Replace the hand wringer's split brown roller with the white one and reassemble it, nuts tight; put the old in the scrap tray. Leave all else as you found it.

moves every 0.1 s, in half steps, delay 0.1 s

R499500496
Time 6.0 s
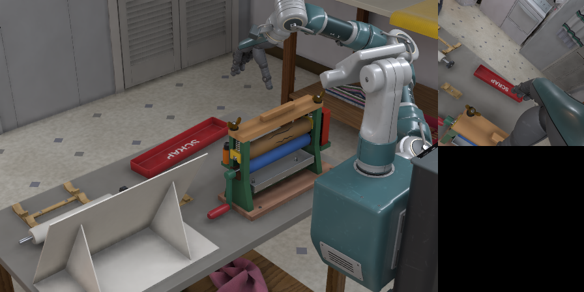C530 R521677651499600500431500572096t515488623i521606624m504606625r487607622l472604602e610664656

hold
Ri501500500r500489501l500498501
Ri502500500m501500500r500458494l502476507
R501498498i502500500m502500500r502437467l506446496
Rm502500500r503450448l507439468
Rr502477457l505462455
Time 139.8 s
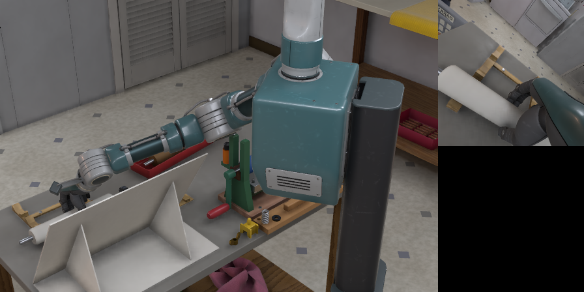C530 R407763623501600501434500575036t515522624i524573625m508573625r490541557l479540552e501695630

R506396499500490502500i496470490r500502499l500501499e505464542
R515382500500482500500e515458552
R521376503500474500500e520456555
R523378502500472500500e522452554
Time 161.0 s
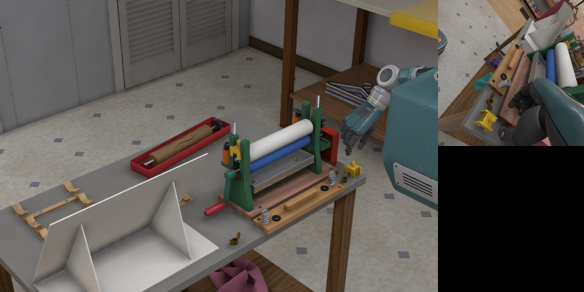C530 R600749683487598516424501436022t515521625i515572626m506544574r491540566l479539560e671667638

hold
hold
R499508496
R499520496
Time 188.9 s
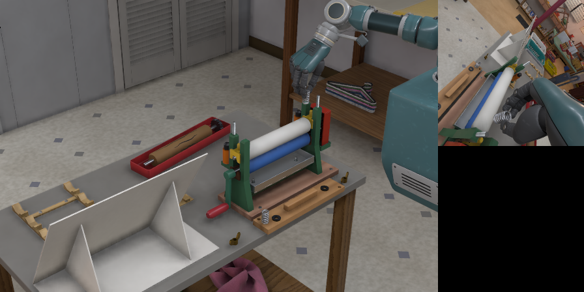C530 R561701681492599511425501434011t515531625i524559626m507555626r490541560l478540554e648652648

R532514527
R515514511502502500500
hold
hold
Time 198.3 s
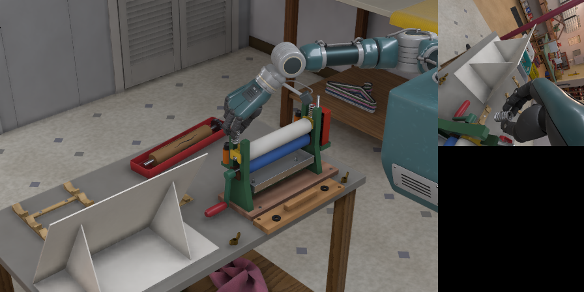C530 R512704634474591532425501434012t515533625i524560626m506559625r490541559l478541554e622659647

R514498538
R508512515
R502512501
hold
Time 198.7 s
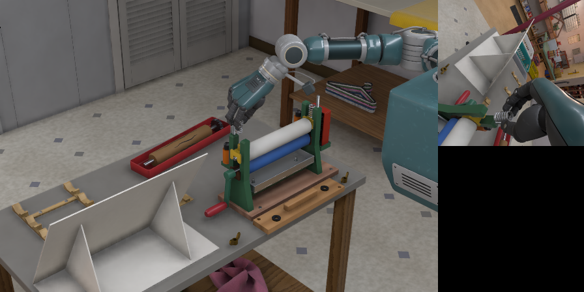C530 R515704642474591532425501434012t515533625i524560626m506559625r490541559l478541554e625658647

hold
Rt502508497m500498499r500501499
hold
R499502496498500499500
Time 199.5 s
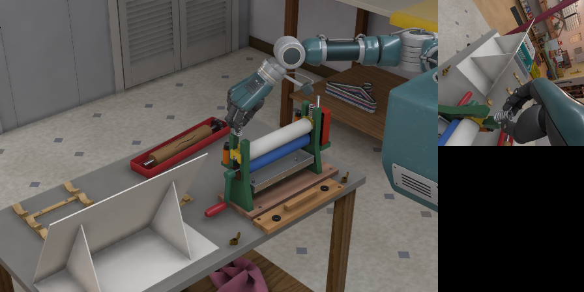C530 R515706642477593527425501434012t515533624i524560626m506560625r490541559l478541554e623659647

R499534496e491510496
R499540496
R501534498
R501528496
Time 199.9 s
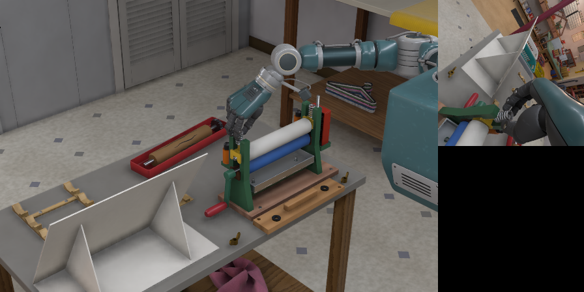C530 R515713642479594525425501434012t515533624i524560626m506560625r490541559l478541554e623662646

R501522496
R501518498
Rt501506499
Rt501505499r500500501
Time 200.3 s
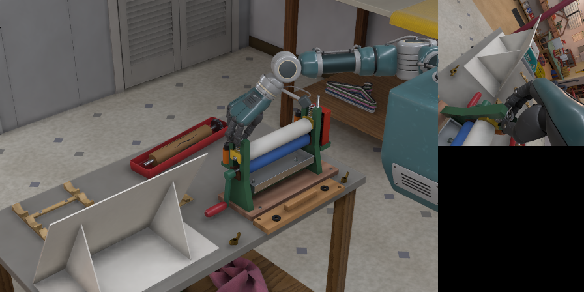C530 R515717642479594525425500434012t515533624i524560626m506560625r490541559l478541554e622663646

Rl501500501
Rt502507498
Rt501505499i499496499m500498500
R501500496t500502500i500499500m500499500l500500499
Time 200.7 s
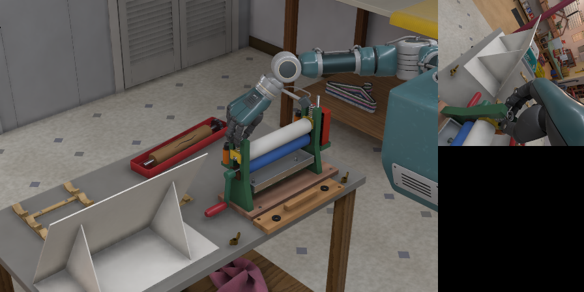C530 R515717641479594525425500434012t515533624i524560626m506560625r490541560l479541554e622663646

Rt500499500i500501500m500501500
Rt500499500i500501500
R501498498t500498500i500502500m500502500
R500486498t500497500i500502500m500503500
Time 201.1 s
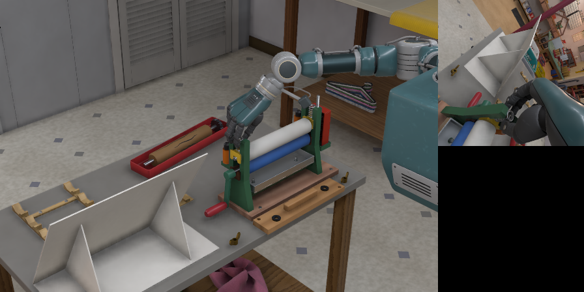C530 R515717641479594525425501434016t515531625i524562626m506561625r490541560l478541554e623663646

R500472498t500495500i500507500m500506500r500500501l500500501
R499450496t500490500i500511499m500511500r500499503l500500502
R503434495500502500500t500490500i500511499m500511500r500498503l500500503
R511436495498512500500r500499503l500500503
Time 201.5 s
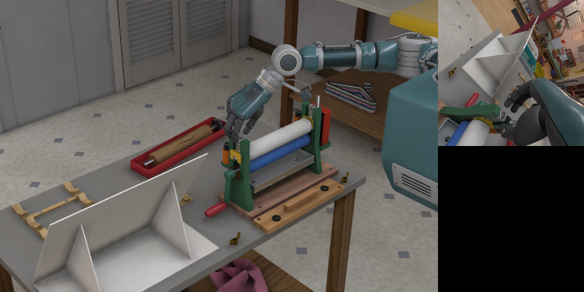C530 R515710642479594525425501434032t515524625i524571626m506570625r490541562l478541555e623661646

R524454498494526500500i500502500r500500502e529474509
R548488500489538499500r500500502l500500502e554482509
R566516502488548501500r500500502
R582548500485558500500r500500502
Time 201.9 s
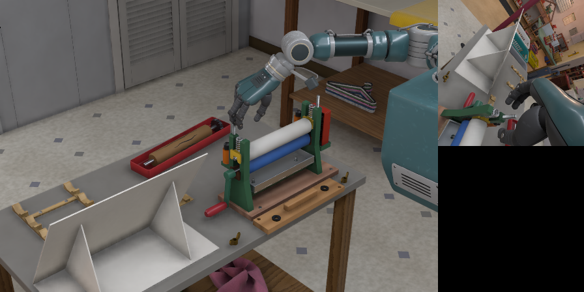C530 R522703642484596524413498451041t515519625i524575625m506575625r490540565l478540558e629656648

R586566499484566500500l501499501
R582578500484570500500
R576586499484572502500
R570590501484572502500
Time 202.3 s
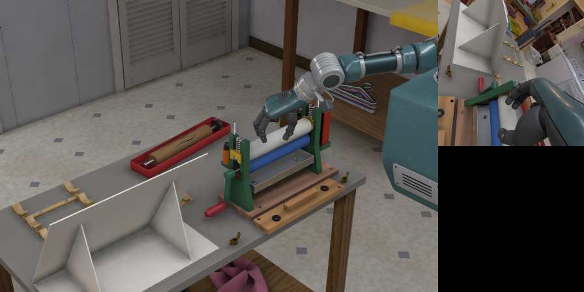C530 R539717642493598520400494495041t515519625i524575625m506575625r490540566l479540559e646661647

R565596502484572500500
R557600504484572500500
R548604502484572502500
R535600501486566502500e501558473
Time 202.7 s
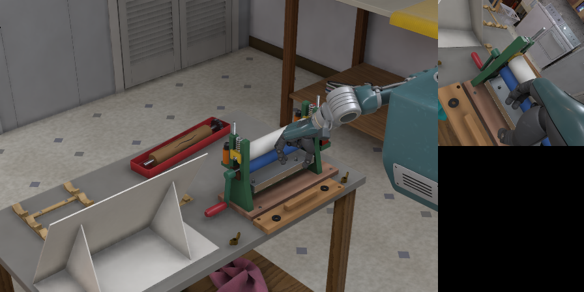C530 R553737643500599510410495544041t515519625i524575625m506575625r490540566l479540559e655672642

R525590500488558501500e490552476
R512568499490542501500
R506544499494528500500
R500518500498514500500
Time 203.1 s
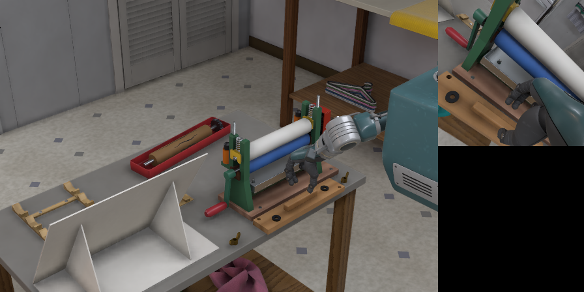C530 R557754643501600502432499573041t515519625i524575625m506575625r490540566l479540559e654683637

R500506498
hold
hold
R499510496t500506500i500495500m500495500
R500522498500500498500
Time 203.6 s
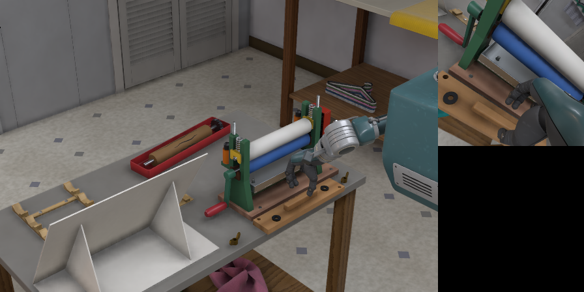C530 R557755643501600501435500576041t515519625i524575625m506575625r490540566l479540559e653685636

R500534498t500506500i500495500m500495500
R500536498t500505500i500495500m500495500
R499532496t500505500i500495500m500495500
R499522496t500505500i500495500m500494500
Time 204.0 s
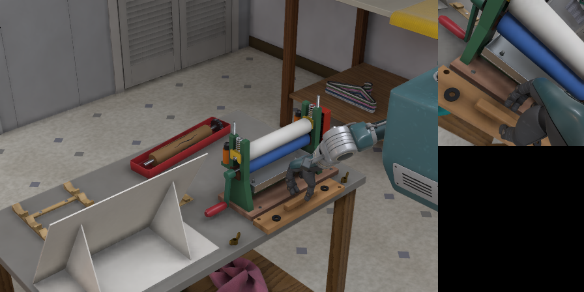C530 R557761643502600501435501576028t515526625i524569625m506569626r490540566l479540559e652688635

Rt500505500i500495500m500494500
Rt500505500i500495500m500494500
Rt500505500i500494500m500494500
Rt500500499i500494500m500499500
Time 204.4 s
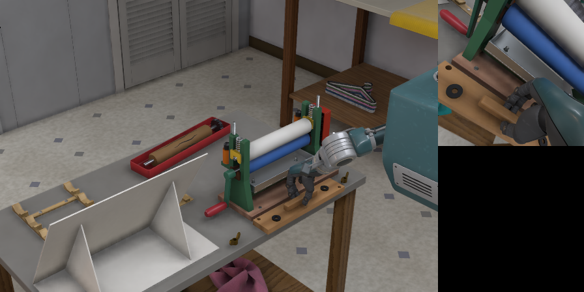C530 R557764643502600501435500576016t515531625i524562626m506562626r490540566l479540559e651689634

Rt501512496i499495498m499494497r500500499
Rt502525491i498491496m499489495r500500497l500500498
Rt504534486i497487494m499486493
Rt504532486r500500497l501500497
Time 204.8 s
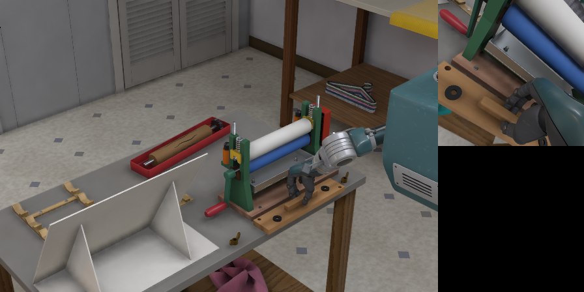C530 R557764643502600501435501576013t515532624i524560625m506560625r490540565l479540559e651689634

Ri497485494m499485492r500500497
Rr500500497l501501498
Rr500500497l500500498
hold
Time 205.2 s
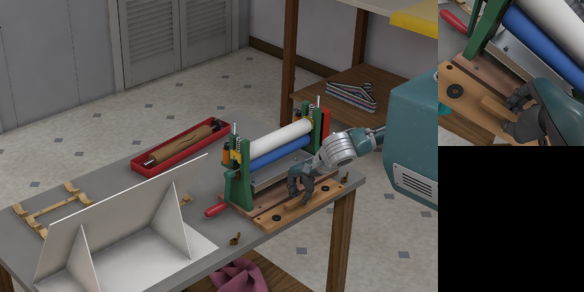C530 R557764643502600501435500576012t515533624i523560625m505560625r490540560l479540554e651689634

Rr500501497l500500498
R500498500
hold
Rm500485493r500501498l500501498
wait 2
Rt503531487r499501500l501498502
hold
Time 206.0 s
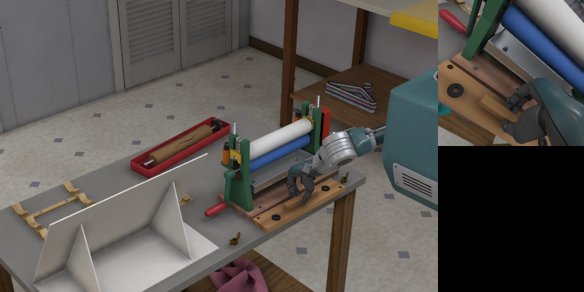C530 R557764643502600501435500576012t515533624i523560625m506560625r490542557l479540552e651689634

hold
Rl501499502
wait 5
R500486498
R500470498
R500440498e508472516
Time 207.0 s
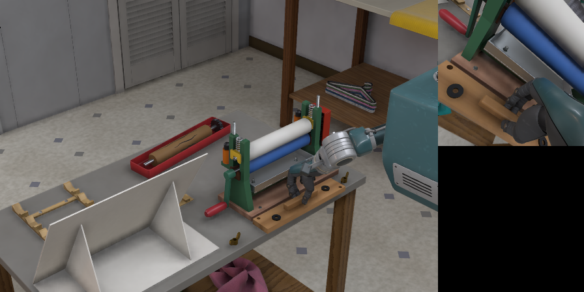C530 R557764643502600501435501576012t515533624i523560625m506560626r490542557l479538554e651689634

R499416496e510462522
R498392500e510454524
R496384501e508454523
R495376503e504452524
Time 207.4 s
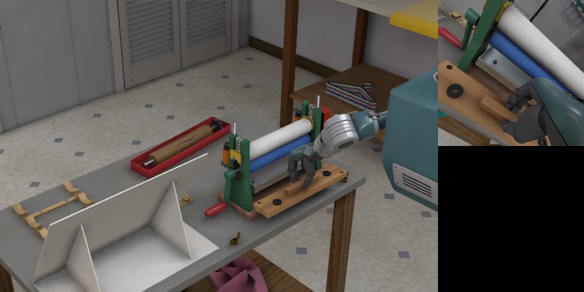C530 R557749643501600501435500576012t515533624i523560625m506560626r490542557l479538554e653683637

R493378504e500454523
R490378509e495454522
R486378512e488456519
R484380517e482456519
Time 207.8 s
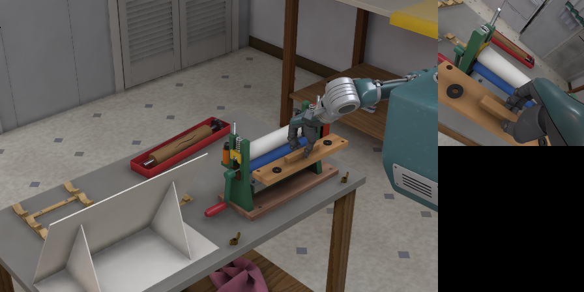C530 R555721645501600501435500576012t515533624i523560625m506560626r490542557l479538554e652671643

R481382521e480454519
R476386529e476456519
R470392536e467458517
R461410549
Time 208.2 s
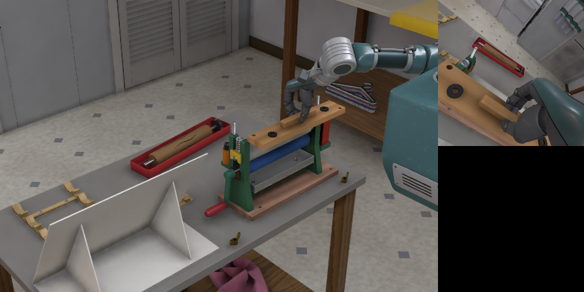C530 R552701650501600500435500576012t515533624i523560625m506560626r490542557l479538554e648664646

R455434557
R457474556
R462506547
R478526528
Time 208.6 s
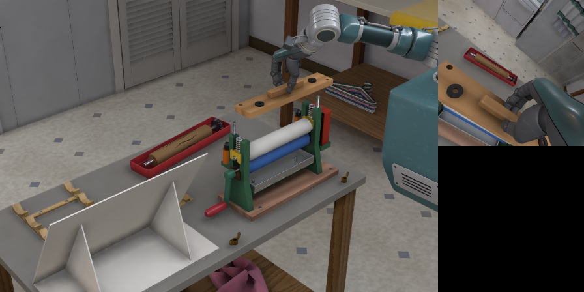C530 R542688662502600500435501576012t515533624i523560625m506560626r490542557l479538554e638660648

R490528511
R500518498502498501500
hold
hold
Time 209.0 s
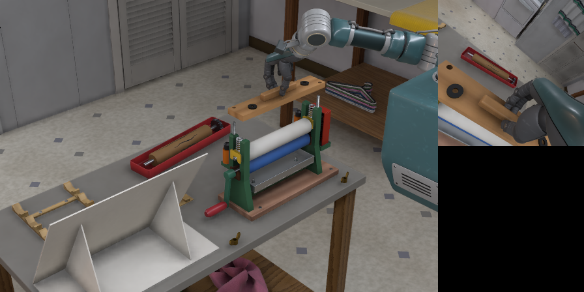C530 R541693665501600500434501576012t515533624i523560625m506560626r490542557l479538554e638662647

hold
hold
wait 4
R499506494
R498516492
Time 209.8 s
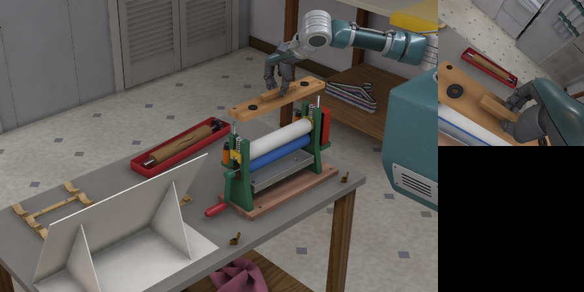C530 R541693665501600501434500576012t515533624i523560625m506560626r490542557l479538554e638662647

R498522492
R499520494502498500500
R499516494
R498510492
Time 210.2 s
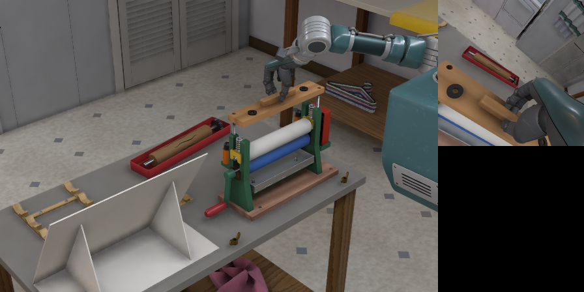C530 R540697665501600501434500575012t515533624i523560625m506560626r490542557l479538554e638663647

R500502494
R503500497
hold
R500500500
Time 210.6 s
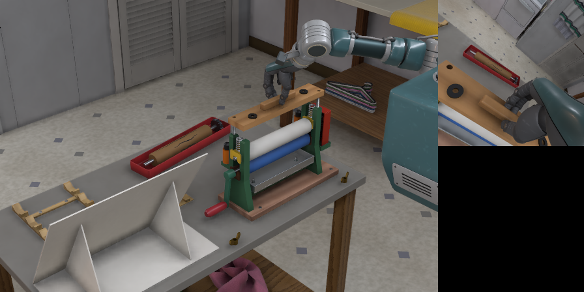C530 R540699664501600501434500575012t515533624i523560625m506560626r490542557l479538554e638664647

hold
R497500497
R497504497
R501508496
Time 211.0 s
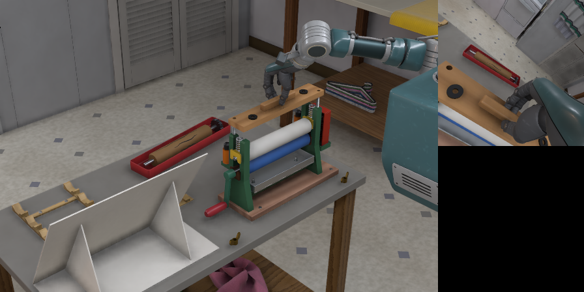C530 R540700664501600501434500575012t515533624i523560625m506560626r490542557l479538554e638665647

hold
R501500496
hold
hold
R500508498
